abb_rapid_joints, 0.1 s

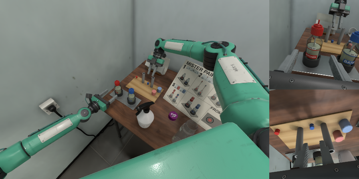R joints 85 37 -108 50 127 -85 61, 694 -340 108, -28 39 -87, -82 -58 1, 26. L joints 43 34 -78 96 114 8 117, 617 -22 82, 58 -80 -13, -81 -59 0, 73. Torso joints 632. Base. Head -18 49. Camera 130 -25 669, 62 -20 -76, -31 -95 0
T_ROB_R: MoveAbsJ [84.9,36.9,-107.6,49.9,126.8,-84.7,61.3], vmax, fine, tool0;
T_ROB_R: g_MoveTo 26.0;
T_ROB_L: MoveAbsJ [42.9,33.7,-77.6,95.8,113.8,8.4,117.2], vmax, fine, tool0;
T_ROB_L: g_MoveTo 72.5;
Set_torso [631.7];
Set_base [0.0,0.0,0.0];
Set_head [-18.3,49.4];

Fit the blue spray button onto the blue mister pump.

T_ROB_R: MoveAbsJ [81.1,35.2,-107.1,46.7,126.0,-82.6,59.1], vmax, fine, tool0;
T_ROB_L: MoveAbsJ [42.6,33.7,-77.4,95.8,113.5,8.3,117.3], vmax, fine, tool0;
Set_base [0.0,-0.1,0.0];
